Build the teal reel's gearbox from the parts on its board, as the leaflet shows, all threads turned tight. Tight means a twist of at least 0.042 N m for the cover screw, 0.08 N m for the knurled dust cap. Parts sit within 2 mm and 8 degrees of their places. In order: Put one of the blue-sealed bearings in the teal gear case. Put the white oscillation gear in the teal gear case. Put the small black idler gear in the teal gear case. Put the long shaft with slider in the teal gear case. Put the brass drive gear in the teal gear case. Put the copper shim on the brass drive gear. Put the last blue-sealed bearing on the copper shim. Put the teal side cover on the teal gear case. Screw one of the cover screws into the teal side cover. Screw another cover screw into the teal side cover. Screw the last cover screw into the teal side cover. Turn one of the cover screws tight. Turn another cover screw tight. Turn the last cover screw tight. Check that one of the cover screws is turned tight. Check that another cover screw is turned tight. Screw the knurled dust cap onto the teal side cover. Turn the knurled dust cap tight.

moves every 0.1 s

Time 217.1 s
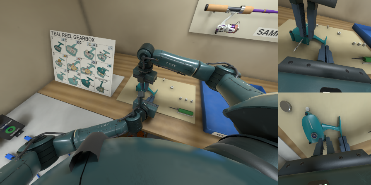C549 R509610353500600500590500456012e578566326 L520614345543534584589500455002e427592271 E480549

R500501499500441500500
R500501499500441500500
R500501500500442500500
R500501499500442500500
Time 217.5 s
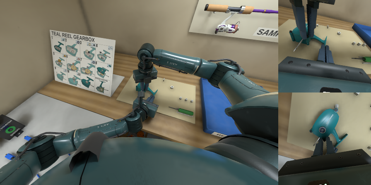C549 R509610353500600500595500531012e579563327 L520614345543534584589500455002e427592271 E480549

R500501499499441499500
R500501500499441499500
R500501500500441500500
R499501500500442501500
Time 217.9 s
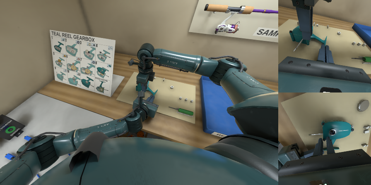C549 R509610353500600500528500596013e580560328 L520614345543534584589500455002e427592271 E480549

R499501500499442500500
R499501500499441500500
R499501500500441500500
R499501499500442500500
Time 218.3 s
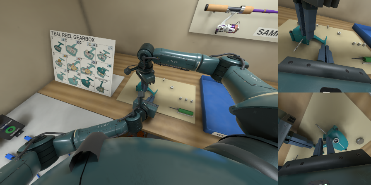C549 R509610353500600500445500584013e580558328 L520614345543534584589500455002e427592271 E480549

R500501499499441500500
R500501499499441500500
R500501500500441500500
R500501500500442500500
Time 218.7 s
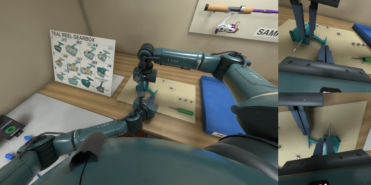C549 R509610353500600500403500523012e580556329 L520614345543534584589500455002e427592271 E480549

R500501500500442499500
R500501500500442499500
R500501499499441500500
R500501499499445500496
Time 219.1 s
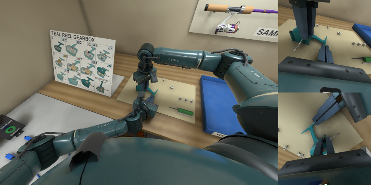C549 R509610353500600500426500433012e580554329 L520614345543534584589500455002e427592271 E480549

R500501500500465500500
R500501501500487500497
hold
hold
hold
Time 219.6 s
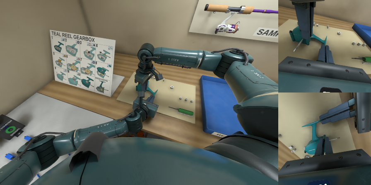C549 R509610353500600500442499419006e581553329 L520614345543534584589500455002e427592272 E480549

R500501501500525500500
R500501501500549500500
R500501501500559500500
R500501501500560500500
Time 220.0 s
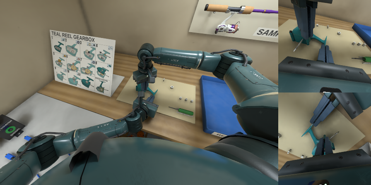C549 R509610353500600500408500462006e580555329 L520614345543534584589500455002e427592272 E480549

R501501501500560500500e499501500
R501501501500560500500
R501501501500560500500
R501501501500560500500
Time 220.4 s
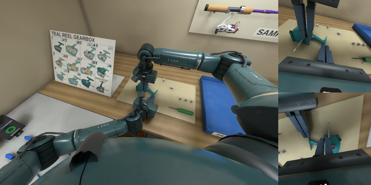C549 R509610353500600500406500535006e580556329 L520615345543534584589500455002e427592271 E480549

R501501501500560500500
R501501501500560500500
R501501501500560499500
R501501500500560499500
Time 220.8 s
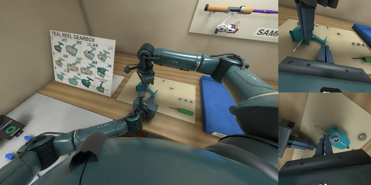C549 R509610353500600500477500597006e580558328 L520615345543534584589500455002e427592271 E480549

R501502500500560500500
R501502500500560500500
R501502500500559500500
R501502500500560500500
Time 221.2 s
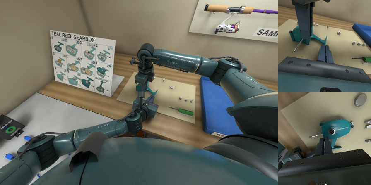C549 R509610353500600500559500581005e580561328 L520615345543534584589500455002e427592271 E480549

R501502500500560499500
R501502500500560499500
R500502500500559500500
R500502500500559500500
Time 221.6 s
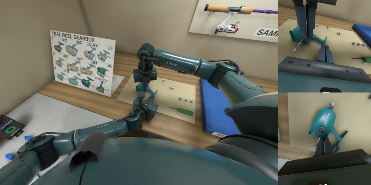C549 R509610353500600500598500517005e579563327 L520615345543534584589500455002e427592271 E480549

R500502500500560500500
R500502500500560500500
R500502500500560500500
R500502500500560500500
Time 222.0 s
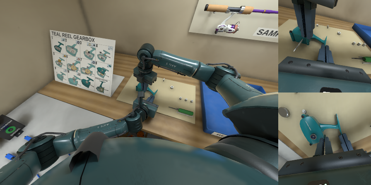C549 R509610353500600500570500428005e578567326 L520615345543534584589500455002e427592271 E480549

R500502500500559500500
R500502500500555500510
R500502500500536500507
hold
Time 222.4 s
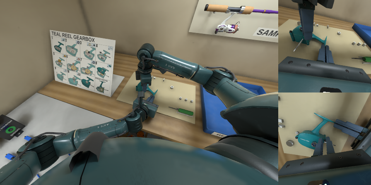C549 R509610353500600500505500400012e577570325 L520615345543534584589500455002e427592271 E480549

R500502500500503500500
hold
hold
R501502500500477500500
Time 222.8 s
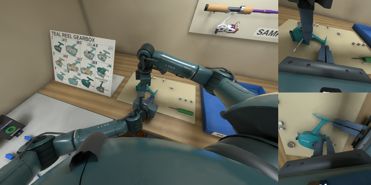C549 R509611353500600500503500400012e577570325 L520615345543534584589500455002e427592271 E480549

R501502500500453500500
R500502501500443499500
R500502500499441499500
R500502499499441500500
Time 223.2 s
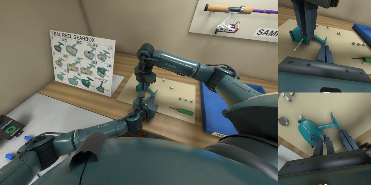C549 R509610354500600500571500430013e578567326 L520615345543534584589500455002e427592271 E480549

R500502499499441500500
R499502499500441500500
R500502499500441500500
R500502499499441500500
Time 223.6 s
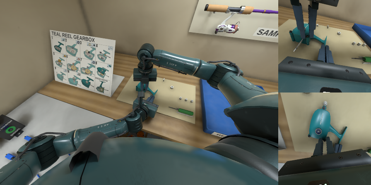C549 R509610353500600500600500497012e579564327 L520615345543534584589500455002e427592271 E480549

R500502499499441499500
R500502499500441499500
R501502500500441500500
R501502500499441500500
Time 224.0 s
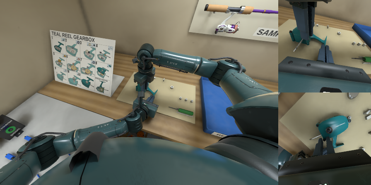C549 R509610353500600500558500582012e580561328 L520615345543534584589500455002e427592271 E480549

R500502500499442500500
R499502500500441500500
R499502500500441500500
R500502500499441500500
